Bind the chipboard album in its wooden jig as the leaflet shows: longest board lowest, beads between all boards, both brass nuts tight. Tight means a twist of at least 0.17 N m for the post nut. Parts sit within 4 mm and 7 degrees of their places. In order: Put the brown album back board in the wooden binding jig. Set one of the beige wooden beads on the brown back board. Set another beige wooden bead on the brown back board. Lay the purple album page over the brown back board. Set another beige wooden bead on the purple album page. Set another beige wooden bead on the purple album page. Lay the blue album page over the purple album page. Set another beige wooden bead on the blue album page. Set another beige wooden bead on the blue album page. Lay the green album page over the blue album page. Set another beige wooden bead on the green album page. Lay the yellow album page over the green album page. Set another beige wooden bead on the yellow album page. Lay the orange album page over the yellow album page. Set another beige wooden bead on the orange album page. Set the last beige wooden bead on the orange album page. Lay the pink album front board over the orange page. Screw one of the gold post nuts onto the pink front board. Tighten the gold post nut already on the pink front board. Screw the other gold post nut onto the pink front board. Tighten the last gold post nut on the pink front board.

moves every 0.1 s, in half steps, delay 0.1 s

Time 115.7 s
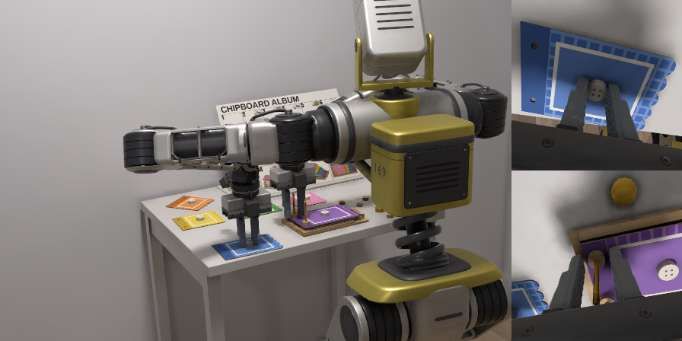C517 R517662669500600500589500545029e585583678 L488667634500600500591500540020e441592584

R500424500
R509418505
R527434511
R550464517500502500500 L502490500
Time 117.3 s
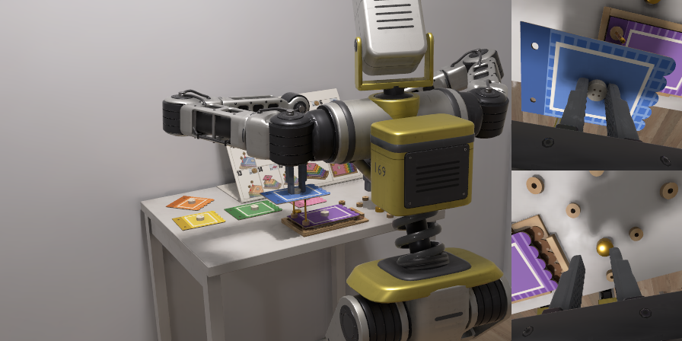C517 R575654689500600500594500535029e643574682 L521642657499600499590501543020e458582624

R554512518500502498500 L587502559502498498500
R531508511 L572502551502498500500
R513504505 L552502537
L528500521
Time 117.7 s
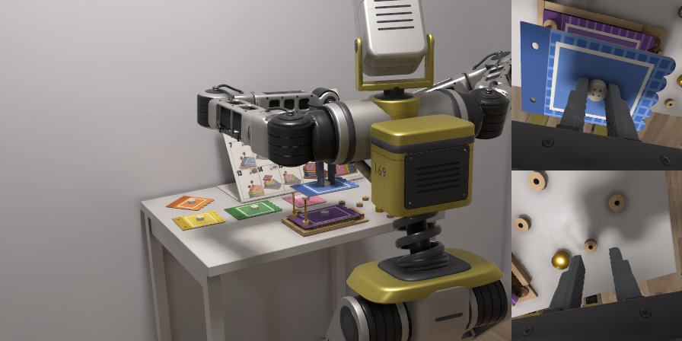C517 R588657694500600500594500533029e653576678 L540642669499600499590501544020e475583639

L509500509
hold
hold
hold
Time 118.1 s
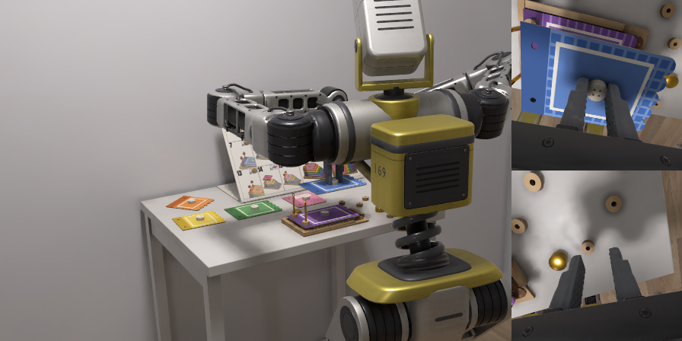C517 R588657694500600500594500533029e653576678 L544643672500600500590500544020e479583641

L500500500
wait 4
L492502497
L483506494
L473506491500498498500
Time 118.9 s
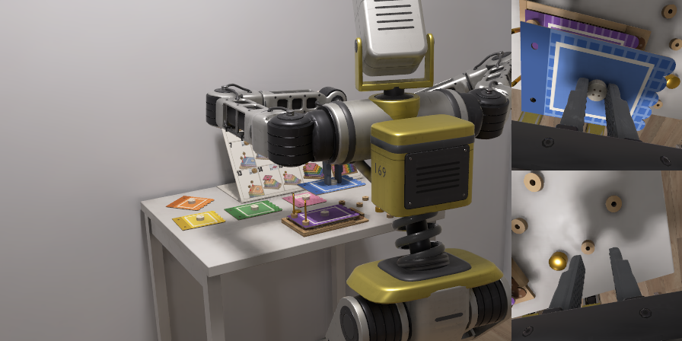C517 R588657694500600500594500533029e653576678 L542643672500600500590500544020e478583641

L467506489
L471506489
L479506492
L490506497
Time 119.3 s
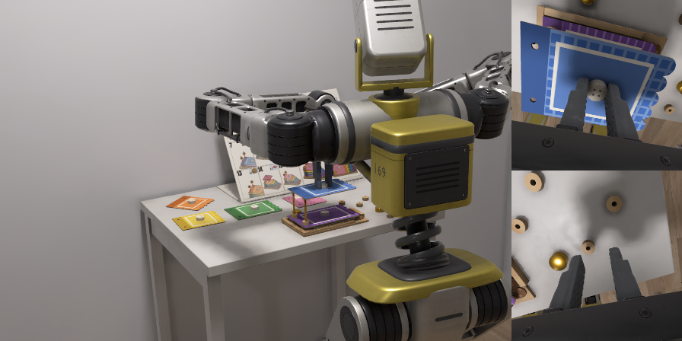C517 R588657694500600500594500533029e653576678 L536644670501600500589499545020e472584637

L498510498
L500514500
L500514500
L500510500
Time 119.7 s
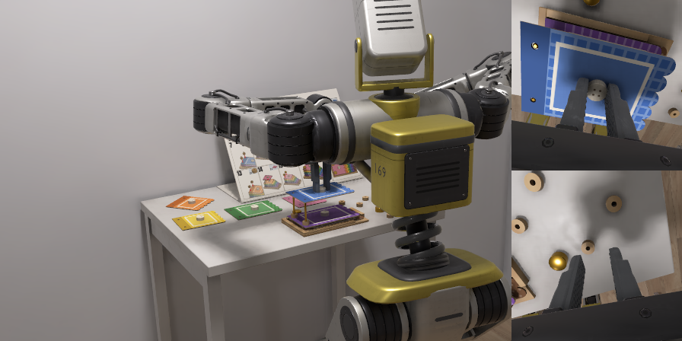C517 R588657694500600500594500533029e653576678 L535647669501600500589500545020e471585636

hold
hold
hold
L500516500
L500536500e504510504
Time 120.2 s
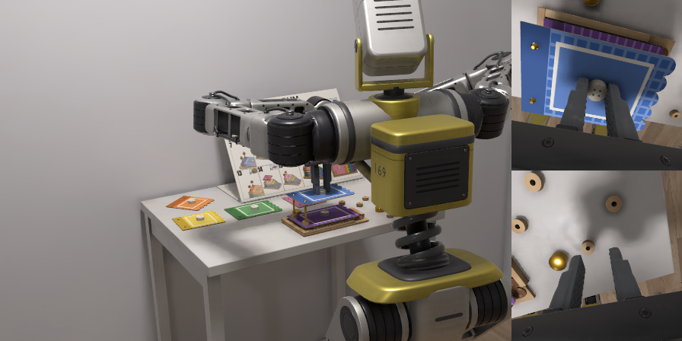C517 R588657694500600500594500533029e653576678 L535648669501600500589500545020e471586637

L500548500
L500552500
L500540500
L500522500
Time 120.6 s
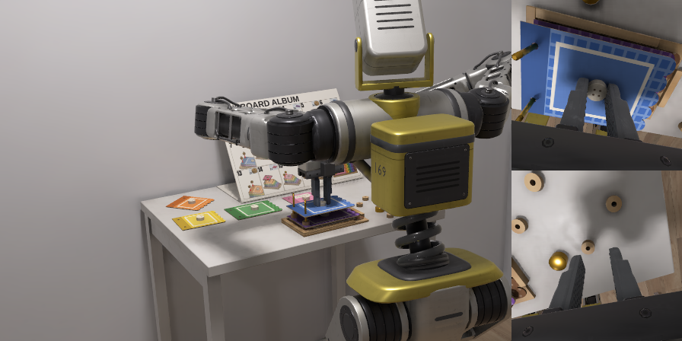C517 R588657694500600500594500533029e653576678 L535657669500600500589500545020e472590637

L500508500
L500502500
hold
hold
L500500500500500500516
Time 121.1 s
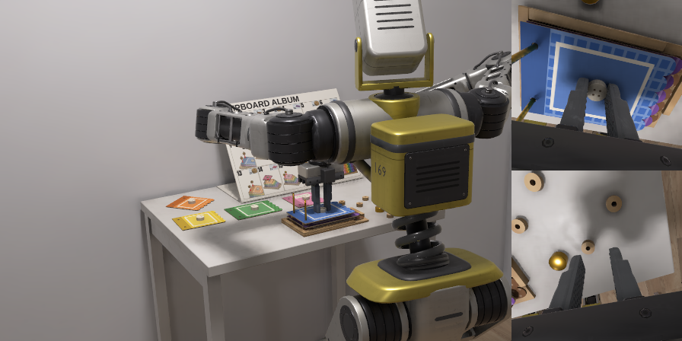C517 R588657694500600500594500533029e653576678 L535660669500600500589500545020e472591637

hold
hold
hold
R494506499 L500492500
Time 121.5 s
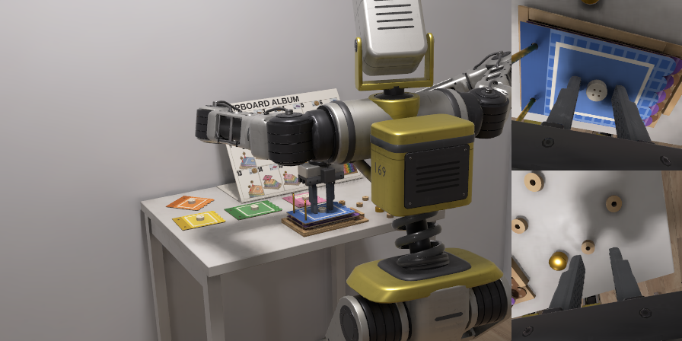C517 R588657694500600500594500533029e653576678 L535660669500600500589500545036e472591637

R483516494 L500476500
R483518494 L490452501
R492510497 L474428501
L450428499
